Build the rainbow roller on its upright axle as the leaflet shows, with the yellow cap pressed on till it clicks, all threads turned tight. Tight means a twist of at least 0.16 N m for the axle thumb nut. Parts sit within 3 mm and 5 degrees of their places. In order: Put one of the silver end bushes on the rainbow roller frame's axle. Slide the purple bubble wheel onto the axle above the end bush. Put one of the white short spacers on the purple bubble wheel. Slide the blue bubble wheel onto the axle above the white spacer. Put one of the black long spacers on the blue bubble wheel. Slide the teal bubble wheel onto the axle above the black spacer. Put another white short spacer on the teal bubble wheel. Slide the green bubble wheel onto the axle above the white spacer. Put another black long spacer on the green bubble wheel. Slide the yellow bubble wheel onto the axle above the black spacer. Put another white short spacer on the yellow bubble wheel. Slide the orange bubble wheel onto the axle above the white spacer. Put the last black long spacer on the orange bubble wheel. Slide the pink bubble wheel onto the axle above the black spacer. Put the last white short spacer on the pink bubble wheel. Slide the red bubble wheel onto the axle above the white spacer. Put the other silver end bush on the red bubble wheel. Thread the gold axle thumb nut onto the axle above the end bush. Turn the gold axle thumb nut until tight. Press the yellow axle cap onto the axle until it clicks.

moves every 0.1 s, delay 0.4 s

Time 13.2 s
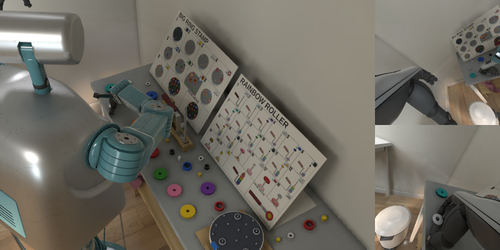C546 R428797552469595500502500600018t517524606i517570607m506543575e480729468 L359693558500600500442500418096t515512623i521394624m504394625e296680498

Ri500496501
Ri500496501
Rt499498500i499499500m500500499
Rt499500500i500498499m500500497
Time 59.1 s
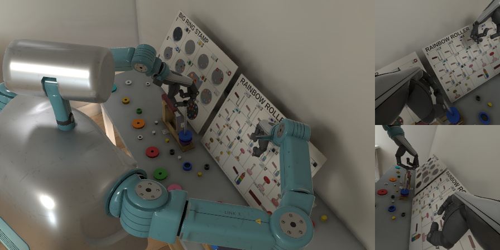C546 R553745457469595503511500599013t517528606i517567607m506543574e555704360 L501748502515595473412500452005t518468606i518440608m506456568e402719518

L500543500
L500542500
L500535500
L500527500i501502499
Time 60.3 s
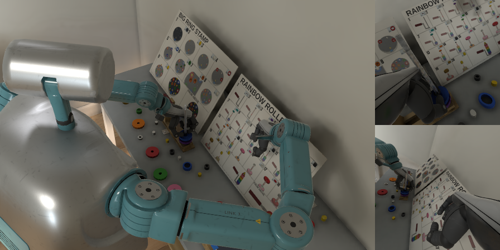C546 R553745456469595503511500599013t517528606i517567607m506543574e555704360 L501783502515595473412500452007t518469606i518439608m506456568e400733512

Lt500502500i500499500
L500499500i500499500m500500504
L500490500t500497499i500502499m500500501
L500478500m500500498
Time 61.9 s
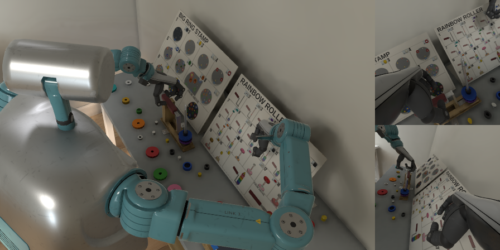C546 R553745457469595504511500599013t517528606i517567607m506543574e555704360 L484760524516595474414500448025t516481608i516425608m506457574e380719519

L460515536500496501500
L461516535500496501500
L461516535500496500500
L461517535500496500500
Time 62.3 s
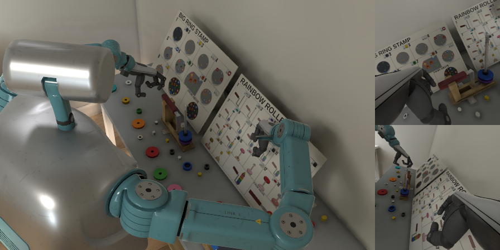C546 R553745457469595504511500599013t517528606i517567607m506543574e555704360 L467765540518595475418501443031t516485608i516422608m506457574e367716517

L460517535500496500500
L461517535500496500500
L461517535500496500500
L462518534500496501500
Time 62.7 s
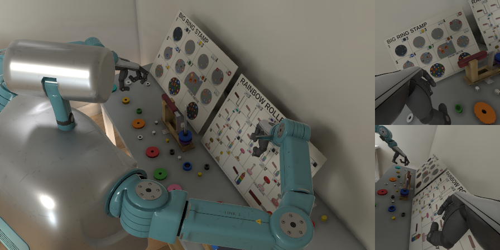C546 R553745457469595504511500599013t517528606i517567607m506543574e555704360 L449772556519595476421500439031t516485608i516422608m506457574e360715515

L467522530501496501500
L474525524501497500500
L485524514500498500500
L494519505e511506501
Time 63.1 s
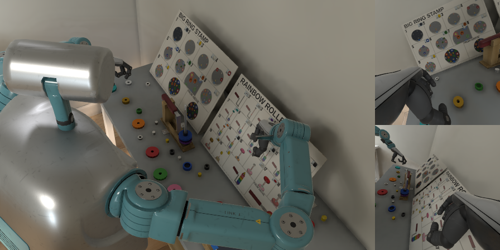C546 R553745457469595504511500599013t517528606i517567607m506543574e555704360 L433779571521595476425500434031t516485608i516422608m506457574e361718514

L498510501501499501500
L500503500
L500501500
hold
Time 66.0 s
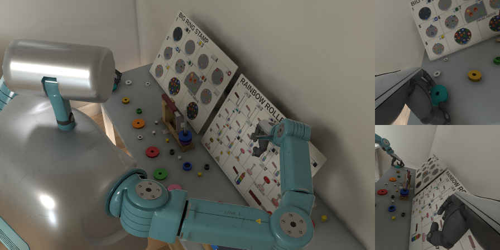C546 R553745457469595503511500599013t517528606i517567607m506543574e555704360 L425791578521595478428500431026t517482607i516426607m506457567e364722513

L535477467499503500500m500499499e499487504
L535477466499503500500e502490504
L535477466500504500500e505495504
L536477466500504500500
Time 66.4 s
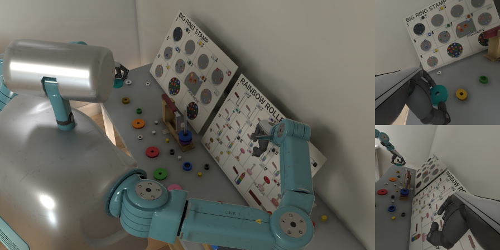C546 R553745457469595503511500599013t517528606i517567607m506543574e555704360 L435781568521595478425500433026t517482607i516426607m506456564e359718513

L536477467499504499500
L535477466499504499500
L535477466499504500500
L535477466500503500500
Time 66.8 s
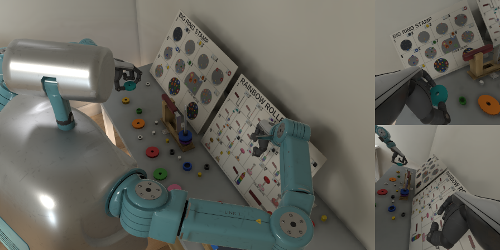C546 R553745456469595503511500599013t517528606i517567607m506543574e555704360 L450772553519595476422500437026t517482607i516426607m506456563e360714515

L536477467500503500500
L535477466500504500500
L535477466500504500500e532498507
L535478466500504500500e535496506
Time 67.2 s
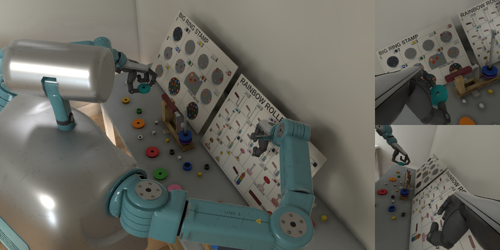C546 R553745456469595503511500599013t517528606i517567607m506543574e555704360 L467760536518595475418500442026t517482607i516425607m506456563e369715518

L536479467500504500500
L535480466499503500500
L533487468499503500500
L530495471
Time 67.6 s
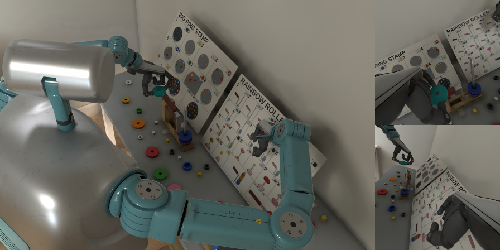C546 R553745457469595503511500599013t517528606i517567607m506543574e555704360 L482750521516595474415500447026t517482607i516426607m506456563e383714521

L522500479500501499500
L513502487
L506502495
hold
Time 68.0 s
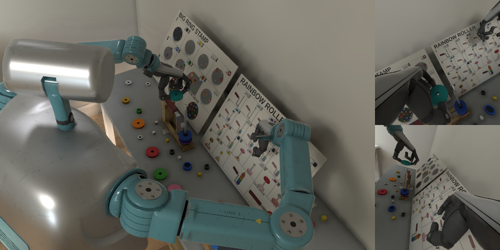C546 R553745456469595503511500599013t517528606i517567607m506543574e555704360 L497743507515595473413499451026t517482607i516426607m506456563e400715520

L500500500
hold
hold
L499503501
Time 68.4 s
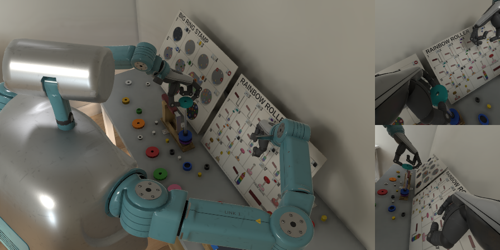C546 R553745457469595503511500599013t517528606i517567607m506543574e555704360 L502744502515595473413500451026t517482607i516426607m506456563e403716519

L499507501
L499509501
L500512500
L500522500
L500532500e497511497
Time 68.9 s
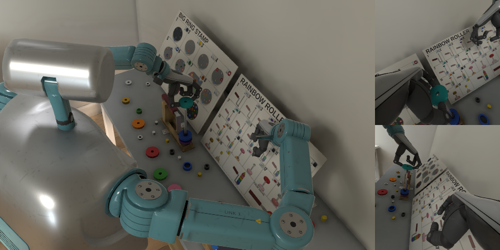C546 R553745457469595503511500599013t517528606i517567607m506543574e555704360 L502745502516595473413500451026t517482607i516426607m506456563e403716519

L500538500
L500540500
L500542499
L500540499
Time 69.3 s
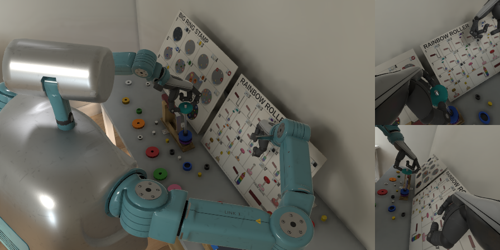C546 R553745456469595503511500599013t517528606i517567607m506543574e555704360 L502755502515595473413500451026t517482607i516425607m506456563e401720518

L500533500501500500500
L500526500t500497499i500503500
L500515500t500499500i500501500
L500505500500500500500t500501500i500499500
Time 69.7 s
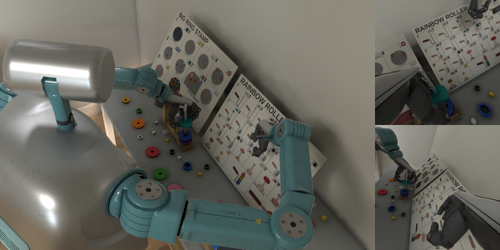C546 R553745457469595504511500599013t517528606i517567607m506543574e555704360 L502770502515595472413500451026t516482607i516425607m506456563e400726516

Lt500502500
Lt500502501i500498500
Lt500503502i500498500
Lt499504503i499497502
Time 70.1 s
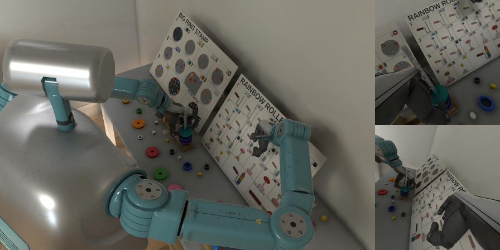C546 R553745456469595504511500599013t517528606i517567607m506543574e555704360 L502779502515595473413500451027t516482607i516424608m506456563e400731513

Lt499502502i499497502m500500502
L500498500t499501500m500501506
L500489501m500502507
L498478504m500501507
L491474516m500500505
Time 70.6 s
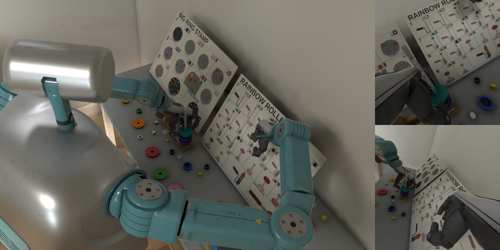C546 R553745457469595503511500599013t517528606i517567607m506543574e555704360 L502779502515595473413500451033t516486609i515421609m506456564e400731513

L483475529t501497498i501503498m500499504e483479512
L478479539500496500500t501492498i501508498
L476484545500491500500t502488498i502512498
L476488549500487500500t501490499i501507499
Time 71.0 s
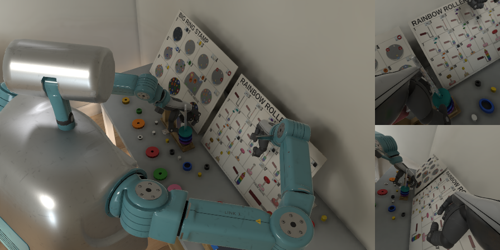C546 R553745456469595504511500599013t517528606i517567607m506543574e555704360 L500772505515595473413500451032t515486609i515420610m506457572e398728515

L476491549499485500500t500498500i500505500
L476497549500485500500t500501500i501503500
L476503549500485501500i500503500
L476508549500484501500t500499500e489496500
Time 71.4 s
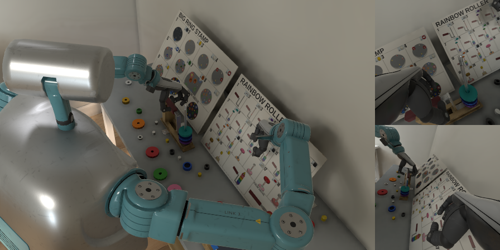C546 R553745457469595504511500599013t517528606i517567607m506543574e555704360 L492765521518595475417500444020t517478607i517429608m506456574e391722518

L476512549500484500500t500496500i500501500e491497500
L477514548501485500500t500498499i500502499
L477515548501485500500t500498499i500501500
L477514548501485500500
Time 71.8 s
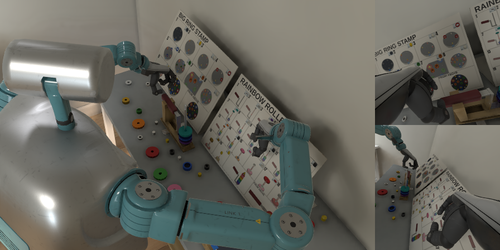C546 R553745456469595504511500599013t517528606i517567607m506543574e555704360 L481765546523595479435499424017t517476607i517433608m506456574e382719519

L477515547500485500500t500497499i500503499m500500498
L479514543500486500500t501499500i500499500m499500500
L482512537501487500500i500499500m500500501
L486508527501491501500
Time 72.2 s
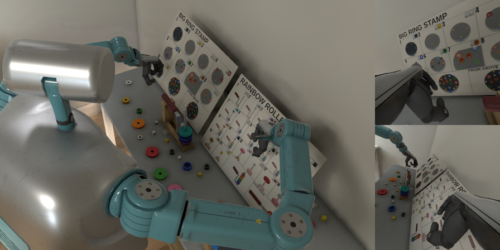C546 R553745457469595504511500599013t517528606i517567607m506543574e555704360 L471771567527595485453500412013t517473606i517434607m506456574e381719519

L492505517501495500500t500500501
L497502509501497500500
hold
L500500500
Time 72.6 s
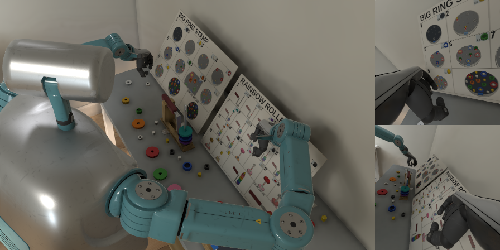C546 R553745457469595503511500599013t517528606i517567607m506543574e555704360 L464776582530595490469499405012t518472606i518434607m506456574e384721519

hold
hold
Re499507501
Re497517502
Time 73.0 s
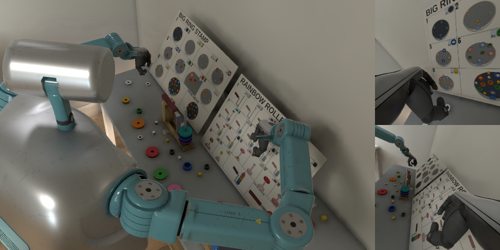C546 R553745456469595503511500599013t517528606i517567607m506543574e555704360 L462777586530595491472500404012t518472607i517434607m506456575e386721519

Re496523504
Re495524505
Re494525507
Re493525508
Re492526510
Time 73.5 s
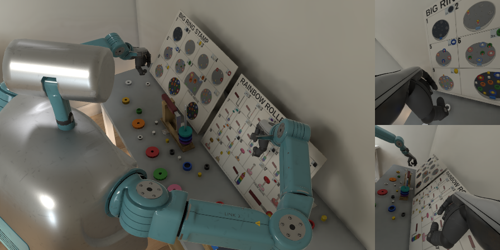C546 R553745457469595504511500599013t517528606i517567607m506543574e554710361 L462776586530595492472500404012t518472607i517434607m506456575e386721519

Re490527513
Re488527515
Re487527517
Re485526520
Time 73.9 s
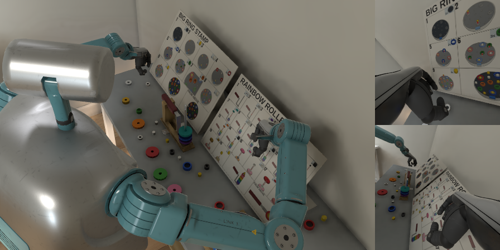C546 R553745456469595504511500599013t517528606i517567607m506543574e551721364 L462777586530595491472500404012t518472607i517434607m506456575e386721519

Re484525522
Re482523525
R500500500499500499500e481521527
Re482516526
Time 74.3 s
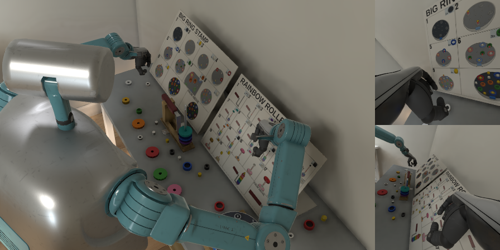C546 R553745456469595504511500599013t517528606i517567607m506543574e545733371 L462777586530595491472500404012t518472607i517434607m506456575e386721519

hold
hold
hold
hold
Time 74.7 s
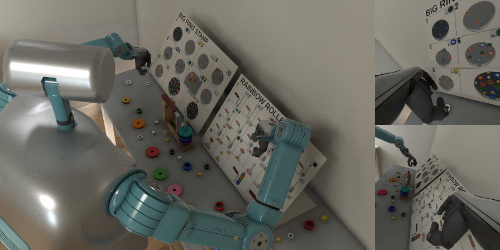C546 R553745456469595504511500599013t517528606i517567607m506543574e537742382 L462777586530595491472500404012t518472607i517434607m506456575e386721519

hold
R503503491500502500500
R508506480500503500500e503502475
R513510467500505500500e502504463
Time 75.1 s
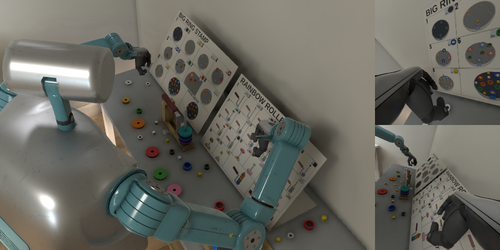C546 R553745456469595503511500599013t517528606i517567607m506543574e537742383 L462777586530595492472500404012t518472607i517434607m506456575e386721519

R516513458500506500500
R517514454500507500500
R518514453500507500500
R518515452500507500500
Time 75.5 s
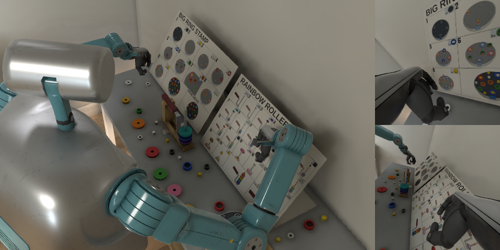C546 R557748448470595505515500599013t517528606i517567607m506543574e537743374 L462777586530595491472500404012t518472607i517434607m506456575e386721519

R518516452500507500500
R519517455499508500500
R520521458499508501500e485505477
R523529466499509500500
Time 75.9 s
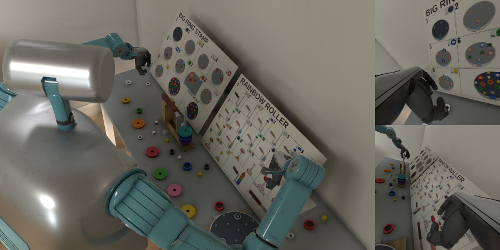C546 R564754428471595508526499597013t517528606i517567607m506543574e533746356 L462777586530595491472500404012t518472607i517434607m506456575e386721519

R525537477499509500500
R525542491500509500500
R523544502500508500500
R517543506499507499500
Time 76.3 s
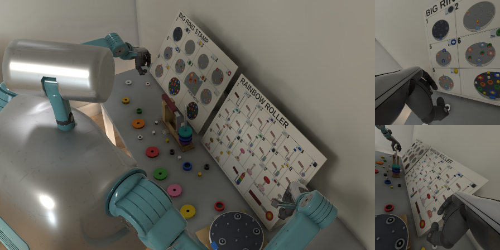C546 R573763410471595512538500593013t517528606i517567607m506543574e526748345 L462776586530595492472500404012t518472607i517434607m506456575e386721519

R511539506499505499500
R505529504500503499500
R502518502500502499500
R500508501
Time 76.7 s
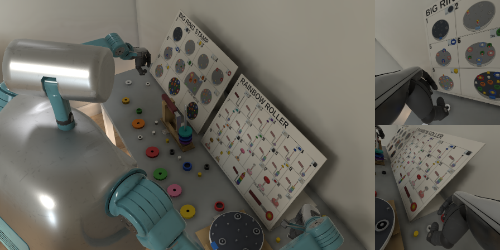C546 R582782408472595515549500587013t517528606i517567607m506543574e524751347 L462777586530595491472500404012t518472607i517434607m506456575e386721519

R500502501
hold
R500500500
hold
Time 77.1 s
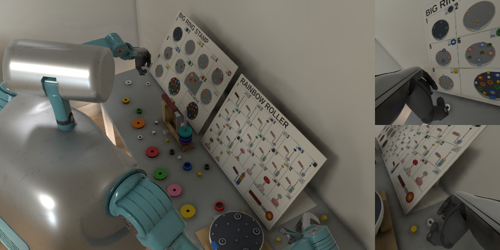C546 R584791409474595516551500586013t517528606i517567607m506543574e523753349 L462777586530595491472500404012t518472607i517434607m506456575e386721519

hold
R498505501
R496510502
R496511502
R497509502
R498508501
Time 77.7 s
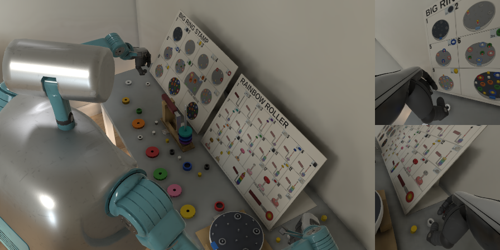C546 R584791410474595516551500586013t517528606i517567607m506543574e523753349 L462777586530595491472500404012t518472607i517434607m506456575e386721519

R498507501t500502500i500498500
R499505501t500505500i500495500
R500503501
R500502500i500495500
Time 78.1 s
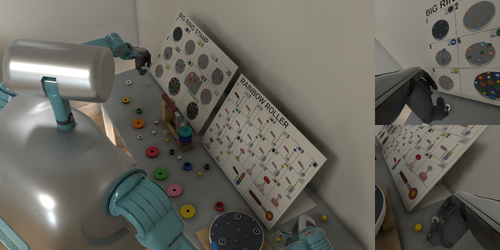C546 R582795411474595516551500586013t517528606i517567607m506543574e521754350 L462777586530595491472500404012t518472607i517434607m506456575e386721519

R500502500i501495500
Rt500497500i500499500
Rt500499500i500498499m500500498
Rt500500499i500499499m500500497
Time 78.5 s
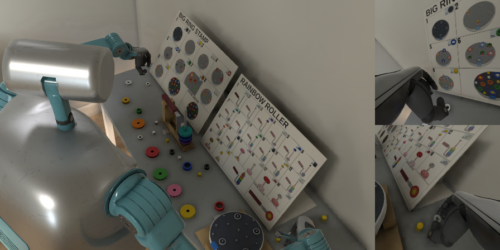C546 R582797411474595516551500586007t518531606i518562608m506543574e520755350 L462777586530595492472500404012t518472607i517434607m506456575e386721519

Rt500503499i500498499m500500497
Rm500500497
hold
R500501500i500497500m500500497
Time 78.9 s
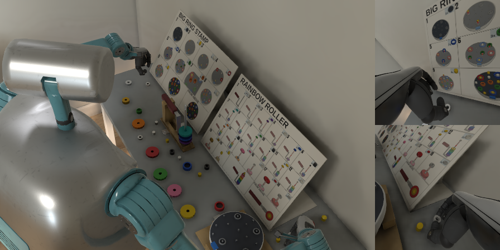C546 R582797411474595516551500586007t518530606i518561607m506543574e520755350 L462777586530595491472500404012t518472607i517434607m506456575e386721519

R500497500
R500491500t500501500m500500497
R500481500m500501498
R500472500i501498499
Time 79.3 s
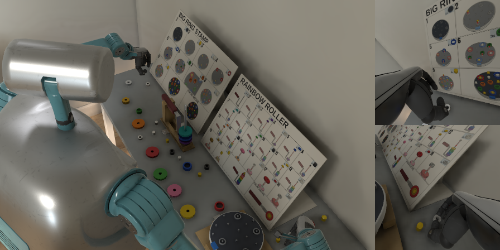C546 R582797411474595516551500586005t518532605i518561607m506543570e520755350 L462777586530595491472500404012t518472607i517434607m506456575e386721519

R499466499t499500500
R496463498m500500501
R490460494500498501500e504495493
R484459492500496501500
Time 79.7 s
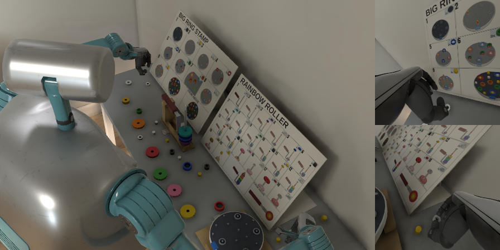C546 R582789411474595516552500586005t518532606i518561608m506544567e522754349 L462777586530595491472500404012t518472607i517434607m506456575e386721519

R476459494500494500500
R470461500500493500500t500502499i500497499 L500500500
R467471515500493501500t500503499
R466481531500493501500i500496499m500500499
